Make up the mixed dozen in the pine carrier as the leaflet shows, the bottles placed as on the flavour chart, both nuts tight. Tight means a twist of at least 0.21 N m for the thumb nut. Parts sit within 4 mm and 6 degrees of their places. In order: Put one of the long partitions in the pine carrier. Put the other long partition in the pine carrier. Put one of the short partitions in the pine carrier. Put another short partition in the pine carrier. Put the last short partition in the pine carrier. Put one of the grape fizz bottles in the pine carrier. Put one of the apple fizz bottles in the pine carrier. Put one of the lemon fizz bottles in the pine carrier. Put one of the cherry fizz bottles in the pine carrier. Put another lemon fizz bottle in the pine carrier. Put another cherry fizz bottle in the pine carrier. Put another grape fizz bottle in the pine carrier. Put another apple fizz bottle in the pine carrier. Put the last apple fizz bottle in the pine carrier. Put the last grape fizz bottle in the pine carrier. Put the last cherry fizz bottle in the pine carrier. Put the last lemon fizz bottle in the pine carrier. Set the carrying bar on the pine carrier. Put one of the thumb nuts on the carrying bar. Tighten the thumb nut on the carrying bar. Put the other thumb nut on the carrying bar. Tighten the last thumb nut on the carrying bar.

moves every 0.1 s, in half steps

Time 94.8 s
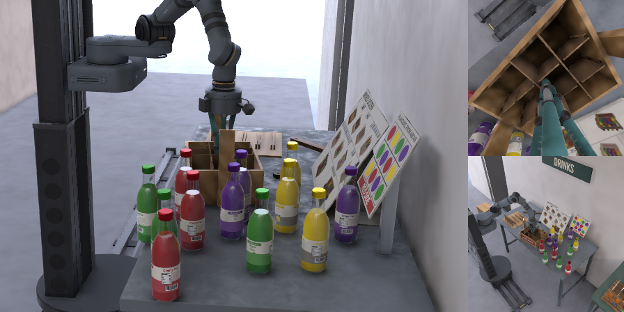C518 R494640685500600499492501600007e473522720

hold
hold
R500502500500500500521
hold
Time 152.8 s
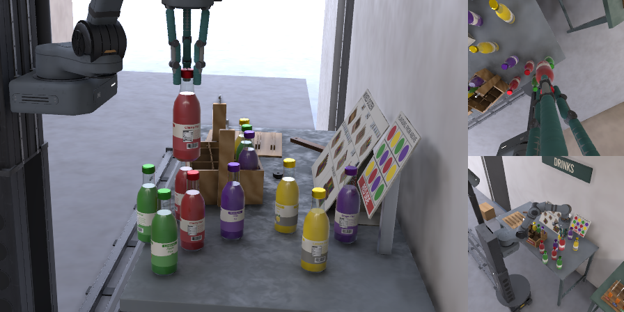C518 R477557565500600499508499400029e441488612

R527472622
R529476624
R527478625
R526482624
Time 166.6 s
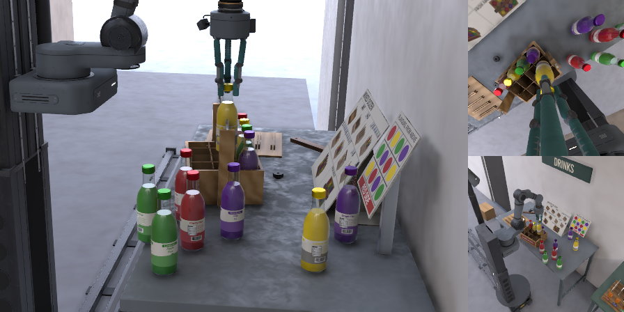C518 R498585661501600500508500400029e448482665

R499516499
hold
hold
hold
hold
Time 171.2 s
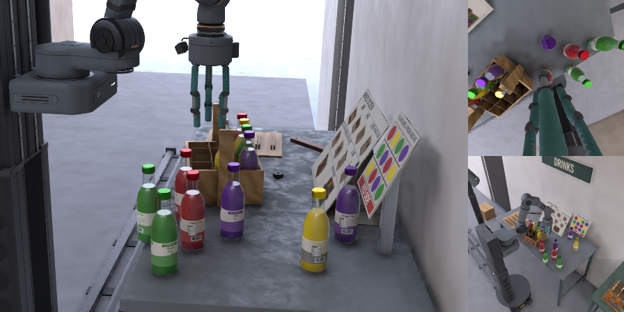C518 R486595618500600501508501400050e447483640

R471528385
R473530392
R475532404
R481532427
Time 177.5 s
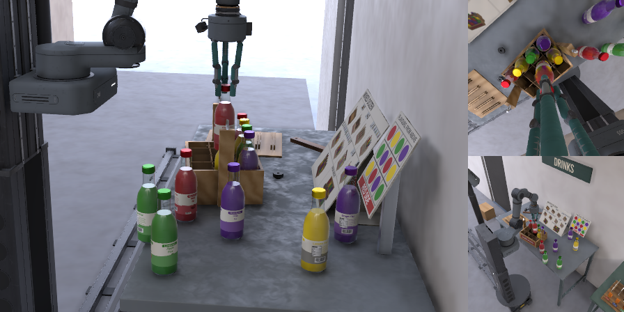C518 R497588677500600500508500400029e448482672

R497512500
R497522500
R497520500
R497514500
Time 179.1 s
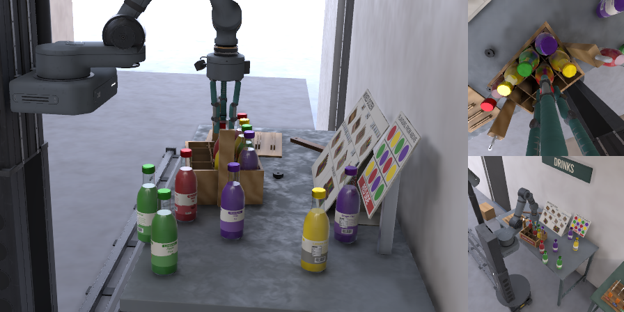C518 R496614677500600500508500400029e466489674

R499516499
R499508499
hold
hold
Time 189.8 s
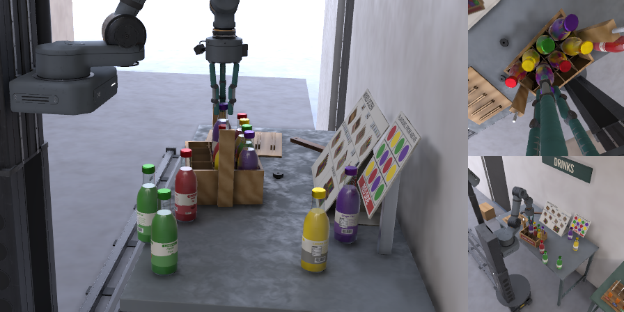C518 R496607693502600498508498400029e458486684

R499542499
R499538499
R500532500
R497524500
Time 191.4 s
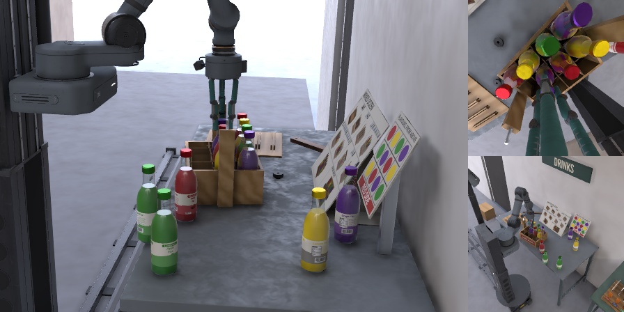C518 R496617693502600499508498400034e466491686

hold
hold
hold
hold
R500498500
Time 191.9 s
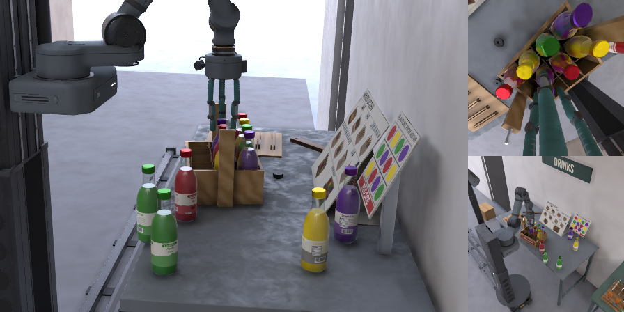C518 R496616692502600499508498400050e466491686

R500482500
R500458500
R496434493
R491422483
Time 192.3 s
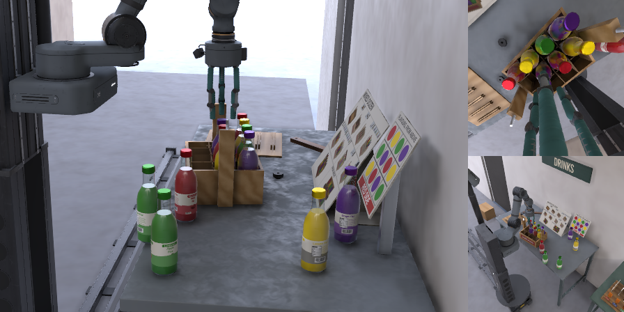C518 R495606692502600499508498400050e459487684

R477438448500506500500
R462470406501514501500
R452490382500522503500
R450496381500528503500
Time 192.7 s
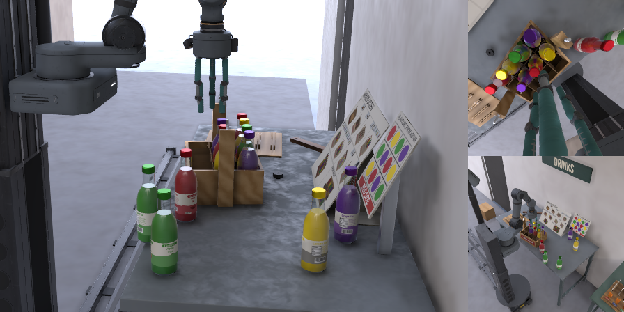C518 R486599671502600499496499400050e447482672

R456500404500526503500
R467502430499520501500
R474502443499518501500e488498492
R476502444499518501500e495500509
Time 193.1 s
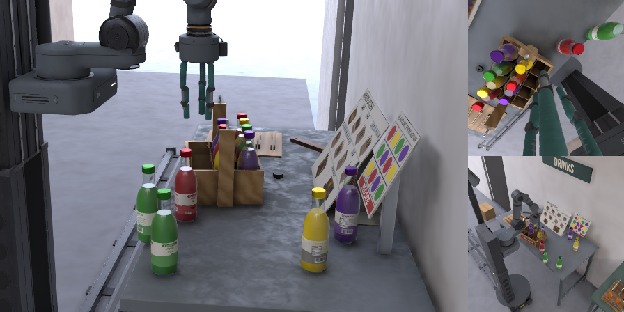C518 R479599655502600500480500402050e441481664

R468502429499522501500e497502503
R458504402499530501500e500502483
R452506385499534501500e506504467
R450508381497536503500e512508456
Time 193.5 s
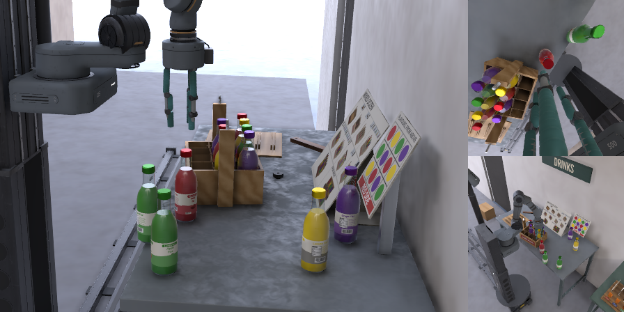C518 R470600634502600501458501409050e441481660

R449512383497534503500e511512445
R449514383497532503500e510516435
R447514387499528501500e502518428
R453516395499522501500
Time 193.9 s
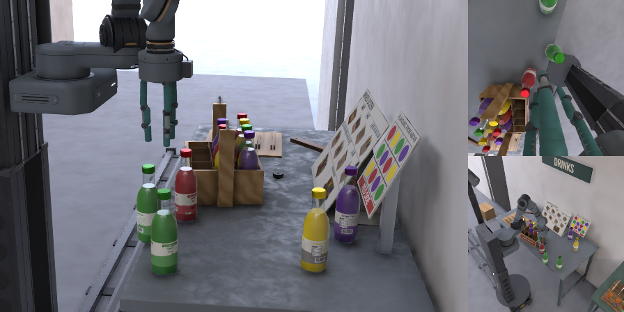C518 R459603609501600501439502421050e442484645

R462518412497514503500
R471518431
R482514458
R491510480
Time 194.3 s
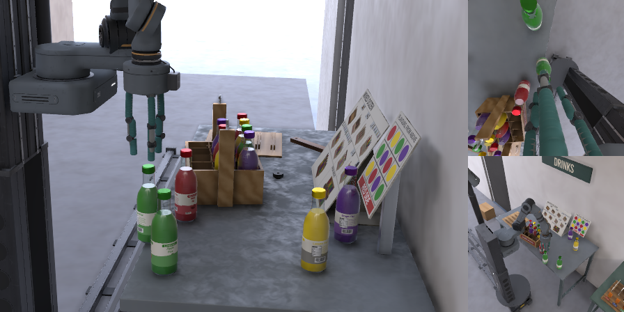C518 R453607596500600501436501423050e442487632

R497506492
hold
hold
hold
R500518500500502500500
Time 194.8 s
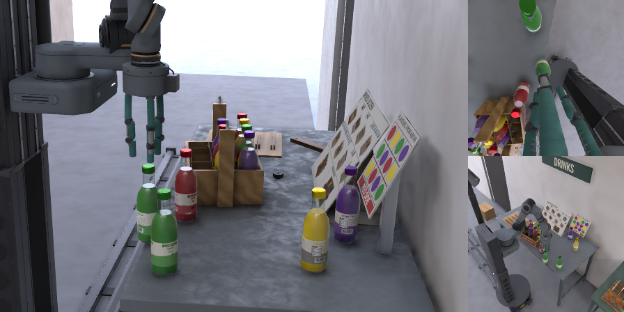C518 R453607596500600500436500423050e442487631

R501536501
R503546500
R503546500
R503536500
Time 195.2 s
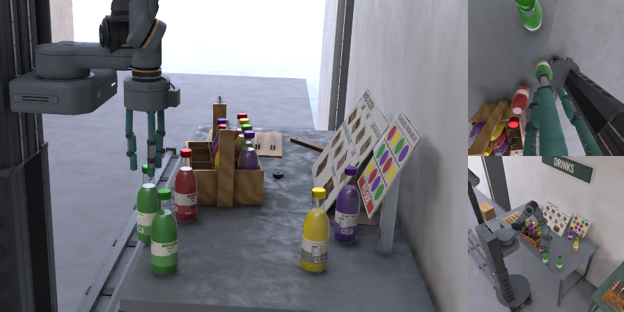C518 R453616596500600500435500424050e444492625

R503522500
hold
R500502500
hold
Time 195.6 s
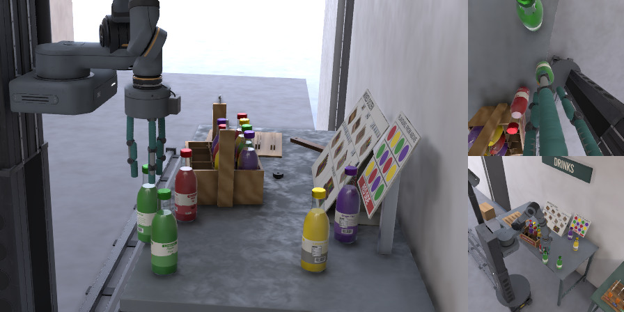C518 R454619596500600500435500424050e445494623

hold
R500500500500500500460
R500500500500500500460
R500500500500500500460
R500500500500500500460
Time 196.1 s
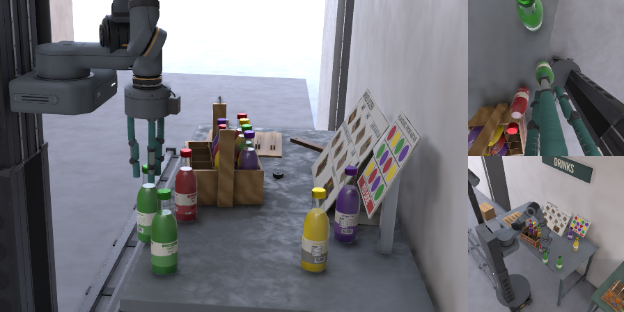C518 R454619596500600500435500424036e445494623

R500500500500500500464
hold
hold
hold
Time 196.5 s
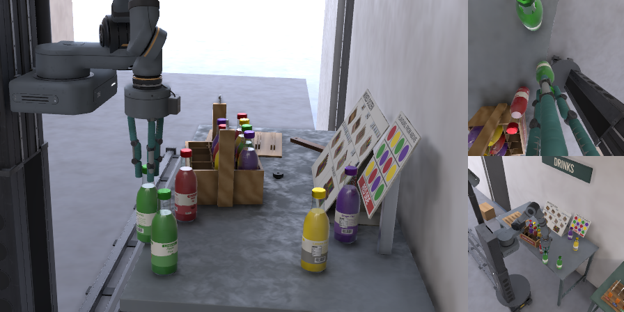C518 R454619596500600500435500424029e445494623

R500496500
R500476500
R500448500
R500422500
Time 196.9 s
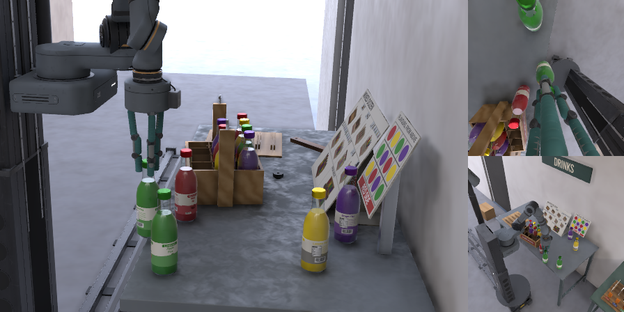C518 R454614596500600500435500424029e444491626

R501402501
R503390508
R508384521
R515390545
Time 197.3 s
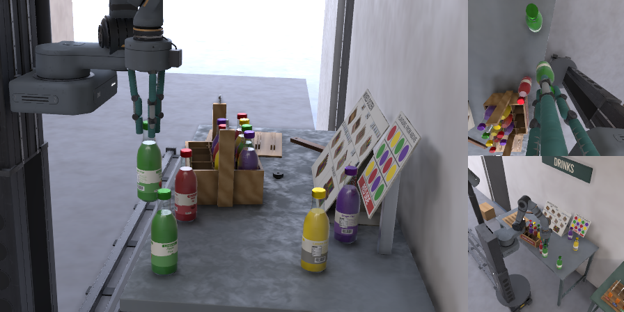C518 R455591598500600500435500424029e438482643

R524402567
R531412584
R534422592
R535430597
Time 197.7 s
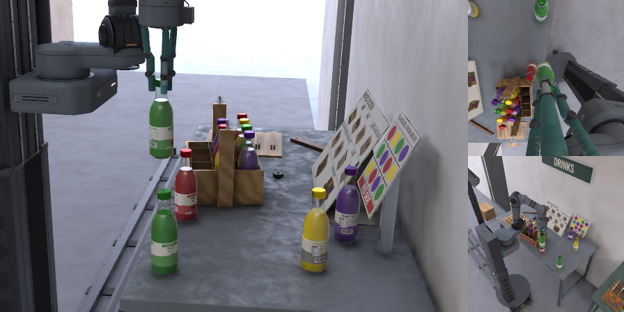C518 R461571615500600499435499424029e432480664

R537438601
R538446605e478500567
R540450609e485500563
R538456614e482500551
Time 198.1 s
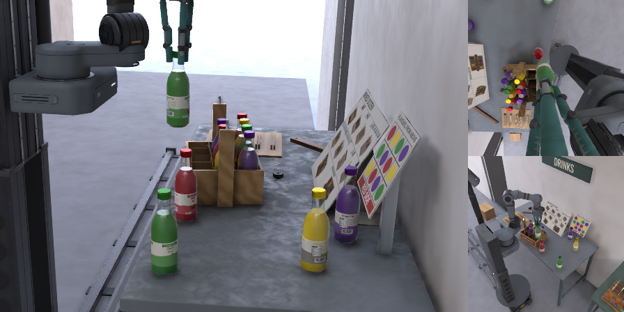C518 R469559638500600500435500424029e426480678

R540462612e481500540
R540470612
R541476614
R541484616
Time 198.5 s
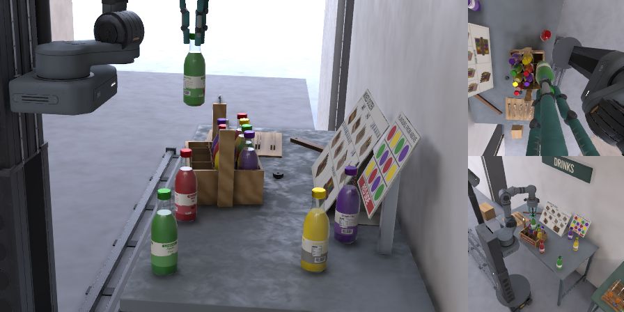C518 R478552663499600499435499424029e424480686

R543490618
R541500616
R540510615501498499500
R540526612
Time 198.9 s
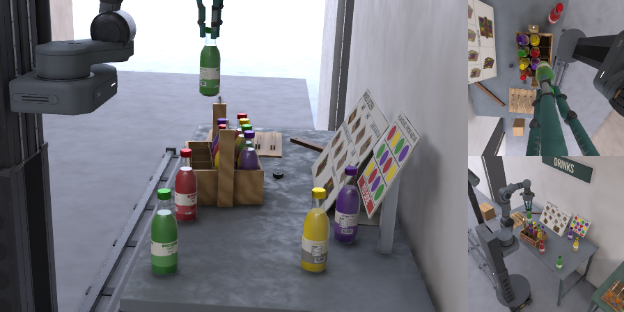C518 R486552685500600499435499424029e429481691

R538546605
R529572583
R520592557
R511600527
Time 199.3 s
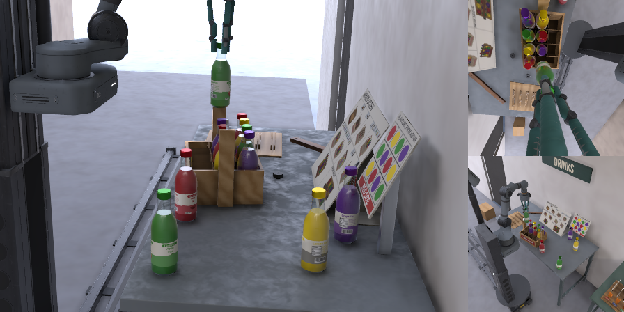C518 R494567708500600500436500424029e437483699

R503598506
R500580497
R498558496
R498534496
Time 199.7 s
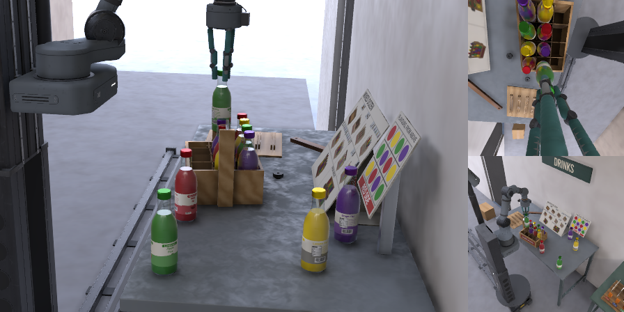C518 R494586709500600500436500424029e442486701

R500516497
R500506497
hold
hold
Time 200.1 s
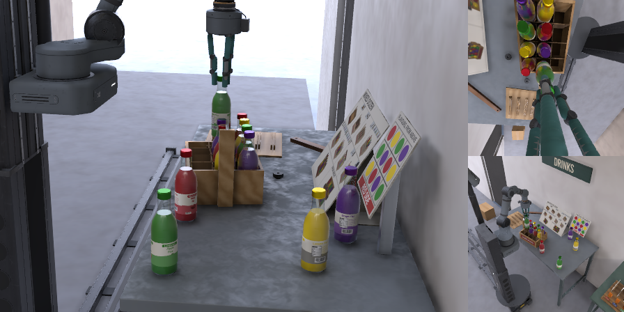C518 R494588708500600500436500424029e443487701

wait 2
R500498500
R500504500
R497508500
R497508500
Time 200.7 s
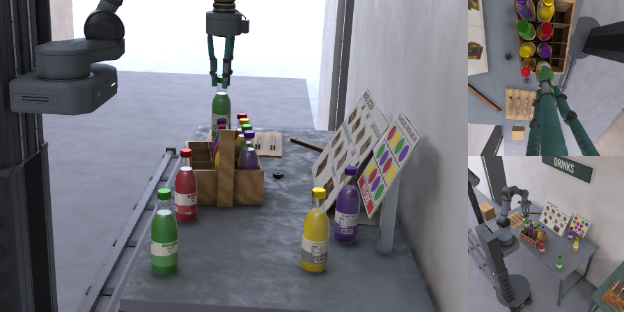C518 R494590708500600500436500424029e443487701

R497508500
R499508499
R499508499
R499508499
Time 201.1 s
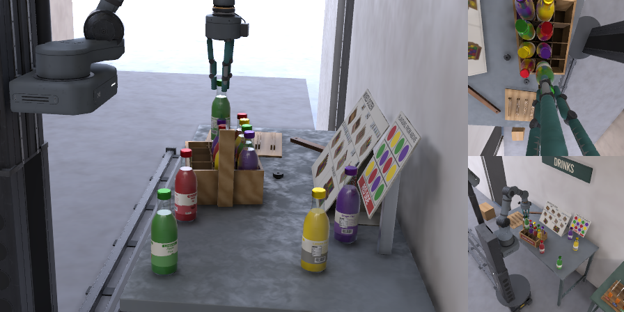C518 R494592708500600500435500424029e444487701

R500508500
R500508500
R500510500
R500510500
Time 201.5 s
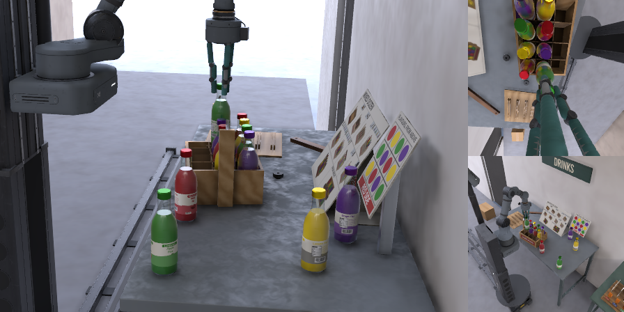C518 R494595708500600500436500424029e445488702

R497506500
hold
hold
hold
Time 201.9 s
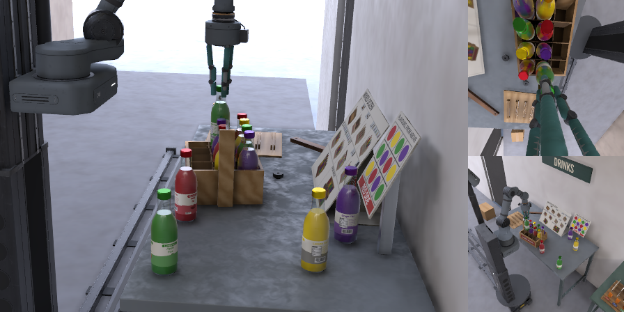C518 R494596708500600500436500424029e446488702

hold
R500508500
R500520500
R500530500
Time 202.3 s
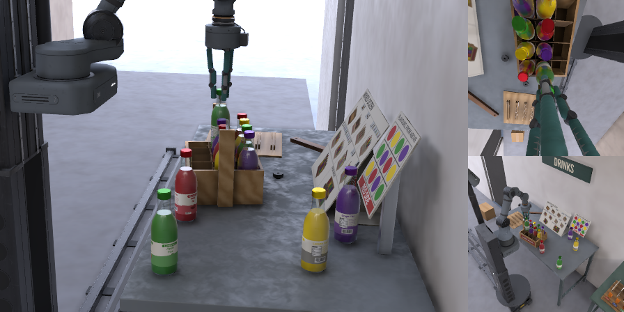C518 R494599708501600500436501424029e447489702

R500536500
R499540499e520522508
R499544499
R499542499
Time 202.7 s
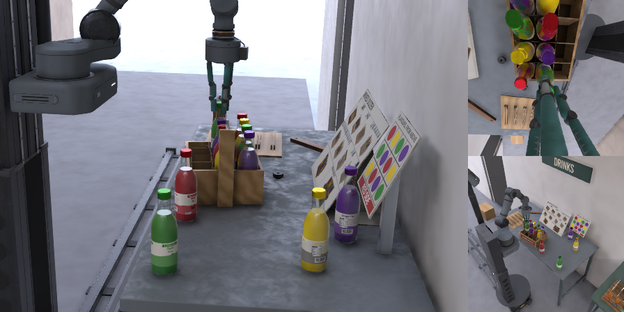C518 R494609708500600500436500424029e452493703

R499538499
R500530500
R499522501
R499514501
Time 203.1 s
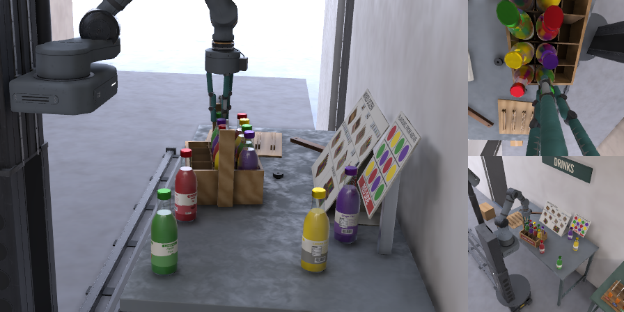C518 R494616708500600500436500424029e456497704

R499506499
hold
hold
R500500500
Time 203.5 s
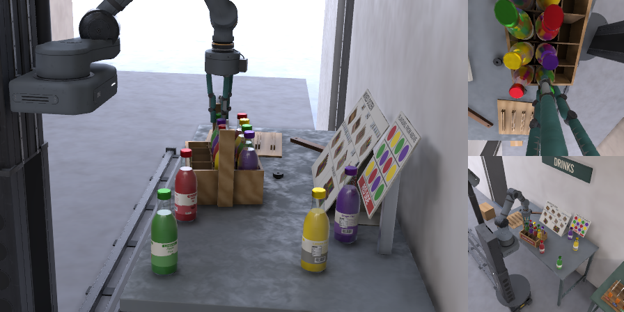C518 R494617708500600500435500424029e456497704

hold
R500498500
hold
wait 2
R500500500500500500521
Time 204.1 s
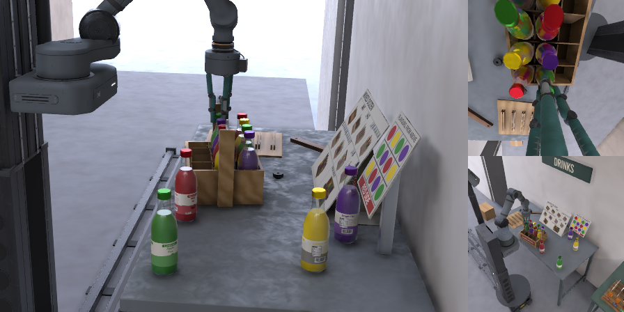C518 R494617708500600500436500424029e456497704

hold
hold
hold
hold
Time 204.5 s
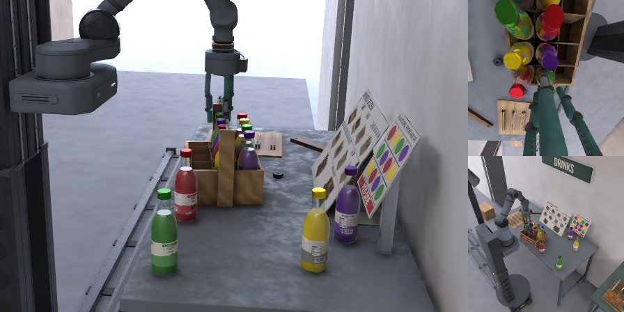C518 R494617708500600500436500424050e456497704

hold
R500498500
R500482500
R500460500
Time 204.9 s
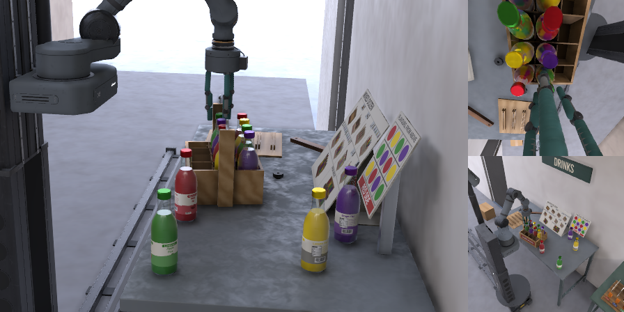C518 R494614708500600500435500424050e455497704

R497438494
R497422486
R492440451
R483470407
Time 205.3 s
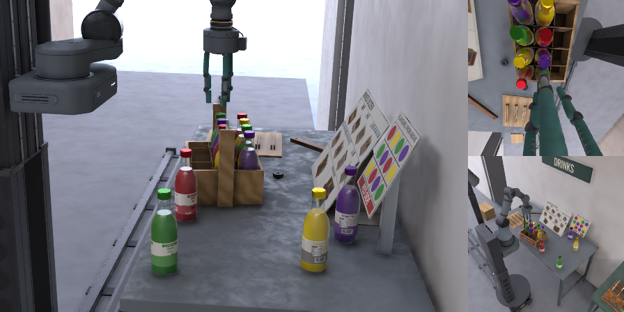C518 R493600701501600500436501423050e447489700

R479488383
R478494380
R478498380
R478500380
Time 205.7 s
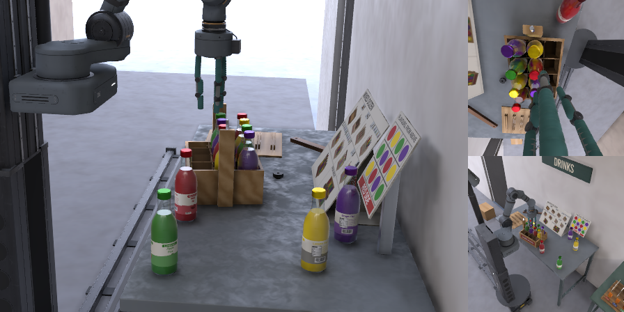C518 R488599674501600501436501423050e445486687

R478500380
R478500380
R478502380
R478502380
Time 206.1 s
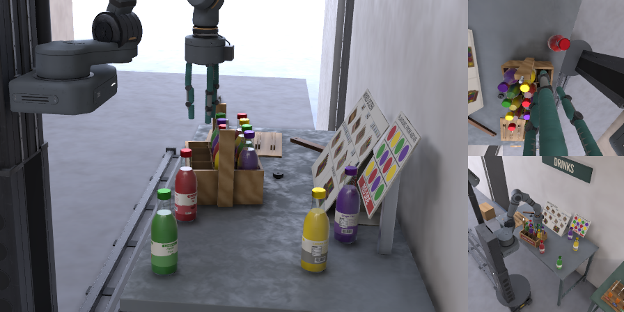C518 R483599651500600501436501423050e446485673

R478504380
R477504382e510512435
R478504380
R479504383
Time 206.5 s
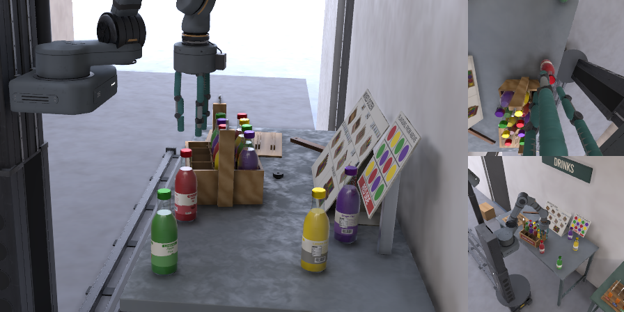C518 R478600621500600501436500423050e449487657

R480506382
R479508383
R479508383499502499500
R479508383
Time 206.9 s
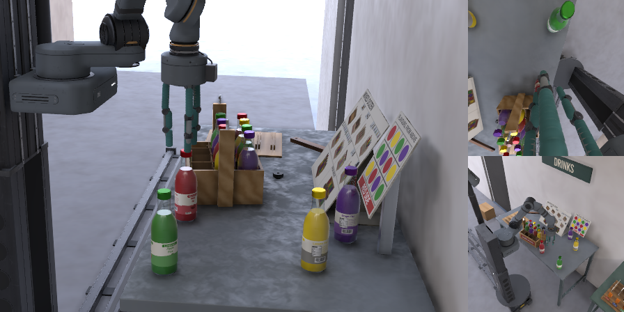C518 R473601595500600501435500424050e450491638

R478510380
R478510380
R480512390
R482514400
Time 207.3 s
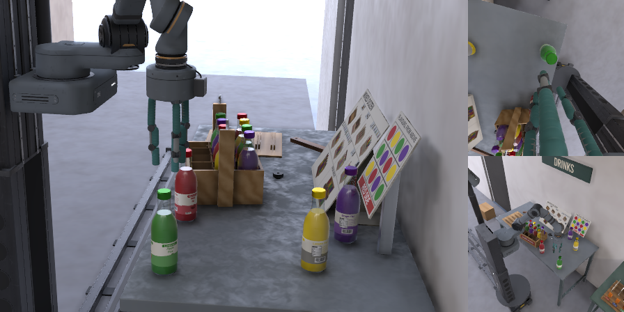C518 R468604570500600501435500424050e450498618

R485514420
R490512438
R495510462
R498508482
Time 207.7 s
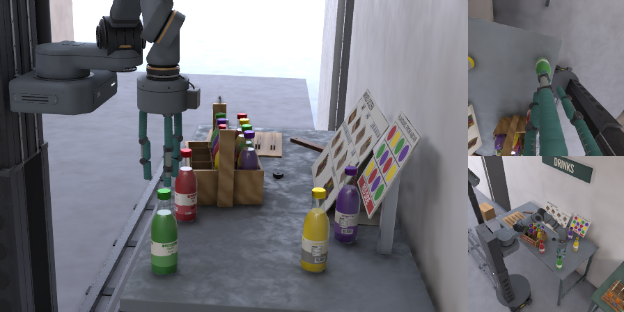C518 R466607558500600501435500424050e449503606

hold
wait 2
R500500500
hold
hold
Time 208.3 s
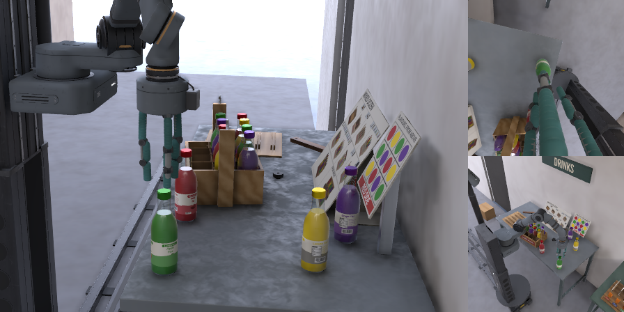C518 R466607558500600500435500424050e449504606

R501518501
R501536501
R501546501
R501546501
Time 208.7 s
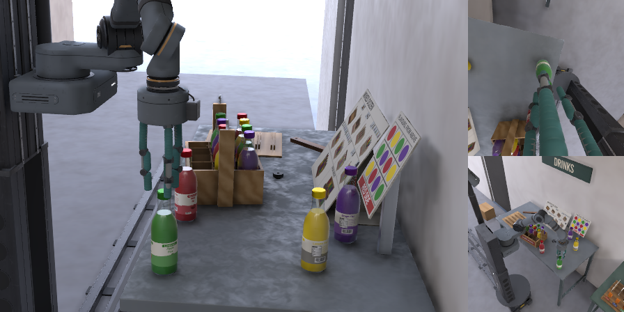C518 R466612558500600500435500424050e450507604

R500536503
R500522503
hold
R500502500
